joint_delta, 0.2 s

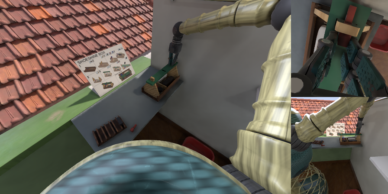R joints 127 28 36 80 -49 -68 70, 876 -262 185, 0 0 -100, -67 -74 0, 17. Torso joints 643. Base. Camera 128 -4 608, 66 -3 -75, -5 -100 0

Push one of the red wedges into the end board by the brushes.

R504499498509498506507493 B500500500
